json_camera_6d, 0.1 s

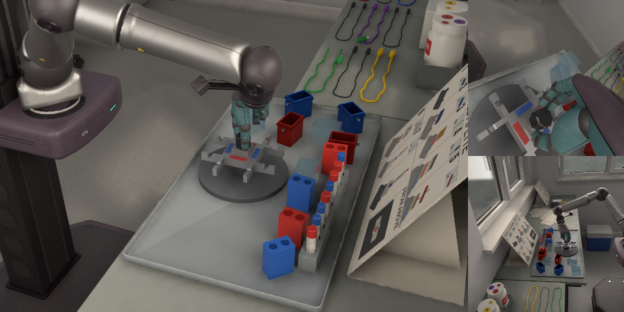R 18 -39 1224, 0 82 58, -11 -57 81, 36, tips 15 22 124, 24 72 126, 6 73 126, -10 40 66, -21 40 60. Base. Camera 778, -1 -82 -58
{"arm": {"position": [0.018, -0.039, 1.224], "rotation": [-0.994, 0.066, -0.087, -0.109, -0.575, 0.811], "gripper": 0.036, "thumb": [0.015, 0.022, 0.124], "index": [0.024, 0.072, 0.126], "middle": [0.006, 0.073, 0.126], "ring": [-0.010, 0.040, 0.066], "little": [-0.021, 0.040, 0.060]}, "base": [0.000, 0.000, 0.000]}

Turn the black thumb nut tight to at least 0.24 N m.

{"arm": {"position": [0.018, -0.039, 1.224], "rotation": [-0.994, 0.065, -0.087, -0.108, -0.574, 0.811], "gripper": 0.025, "thumb": [0.015, 0.026, 0.124], "index": [0.024, 0.066, 0.126], "middle": [0.006, 0.067, 0.125], "ring": [-0.010, 0.041, 0.066], "little": [-0.021, 0.040, 0.060]}, "base": [0.000, 0.000, 0.000]}
